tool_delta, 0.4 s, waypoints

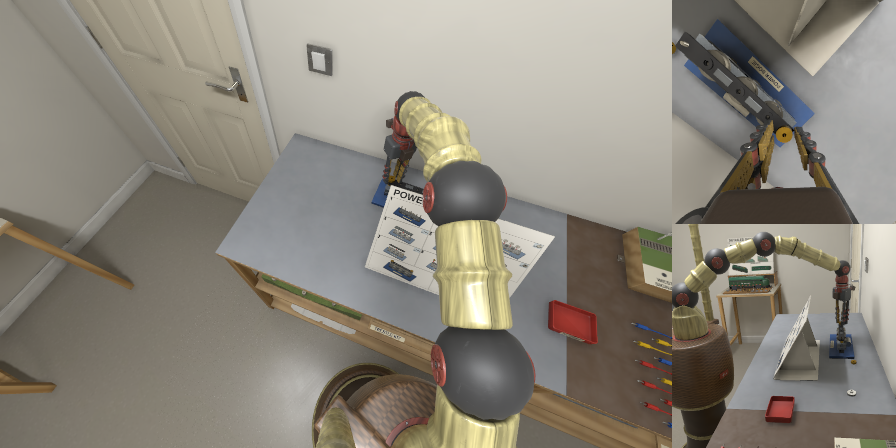R 197 771 623, 0 100 -1, -93 0 -38, 34. Base. Camera 885, 0 87 49, 100 0 0

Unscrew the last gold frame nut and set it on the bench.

R499500500501500408482
